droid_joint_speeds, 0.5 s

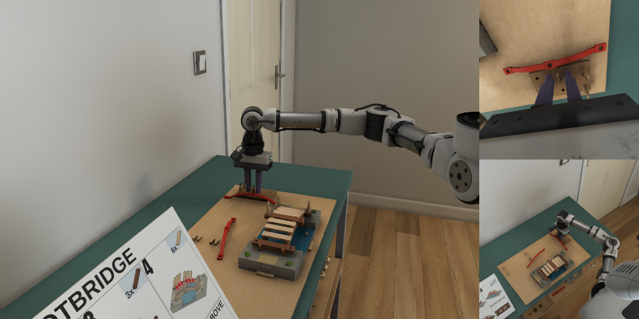R joints 62 91 -88 81 -90 92 -70, 793 -211 43, 0 0 -100, 100 0 0, 22. Torso joints 570. Base. Camera 416 765 529, 37 -86 -35, -92 -39 -3

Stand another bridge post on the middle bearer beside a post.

[0.00, -0.01, -0.01, 0.00, -0.01, -0.02, 0.00, 0.94, 0.000, 0.000, 0.000, 0.000]
